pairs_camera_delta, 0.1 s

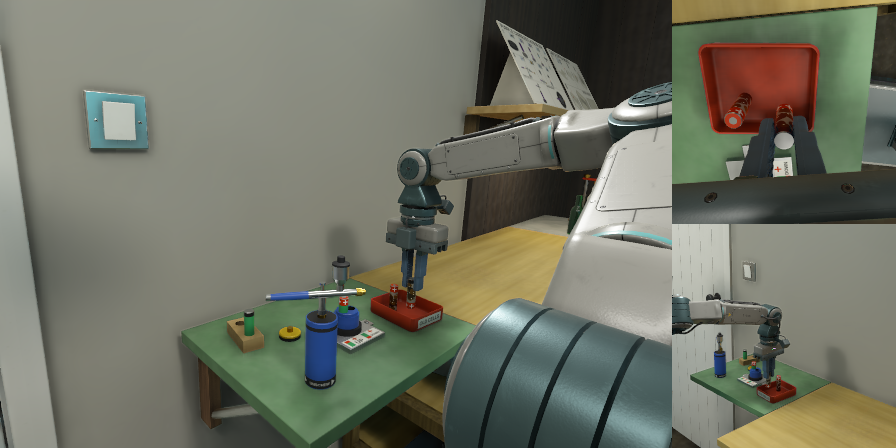R 151 115 757, -3 98 21, 70 17 -69, 16. Base. Camera 1174, 3 -98 -21

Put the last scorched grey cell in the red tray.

position x=-1 y=+25 z=+5 grip=-4 | base forward=+0 left=+0 turn_left=+0.0
